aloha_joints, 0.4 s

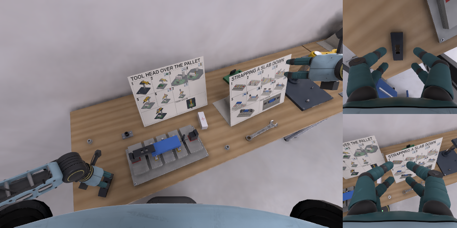R joints -28 71 41 127 66 -62 112, 498 -389 1269, 76 7 -64, 9 -100 0, 24, tips 19 -20 131, 19 20 131, -19 20 131, -19 -20 131. L joints -23 68 -30 123 38 -63 127, 234 300 895, 0 -1 -100, -20 -98 1, 51, tips 19 34 131, 19 -34 131, -19 -34 131, -19 34 131. Torso joints 901. Base. Head 0 57. Camera 121 0 1588, 54 0 -84, 0 -100 0
[-0.403, 1.192, -0.530, 2.154, 0.656, -1.091, 2.214, 0.46, 0.019, 0.034, 0.131, 0.019, -0.034, 0.131, -0.019, -0.034, 0.131, -0.019, 0.034, 0.131, -0.491, 1.238, 0.712, 2.219, 1.147, -1.076, 1.947, 0.21, 0.019, -0.020, 0.131, 0.019, 0.020, 0.131, -0.019, 0.020, 0.131, -0.019, -0.020, 0.131, 0.901, 0.000, 0.000, 0.000, -0.001, 0.999]

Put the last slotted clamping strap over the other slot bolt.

[-0.419, 1.157, -0.542, 2.085, 0.629, -1.044, 2.223, 0.46, 0.019, 0.034, 0.131, 0.019, -0.034, 0.131, -0.019, -0.034, 0.131, -0.019, 0.034, 0.131, -0.492, 1.238, 0.712, 2.220, 1.146, -1.077, 1.948, 0.21, 0.019, -0.020, 0.131, 0.019, 0.020, 0.131, -0.019, 0.020, 0.131, -0.019, -0.021, 0.131, 0.901, 0.000, 0.000, 0.000, -0.001, 0.999]
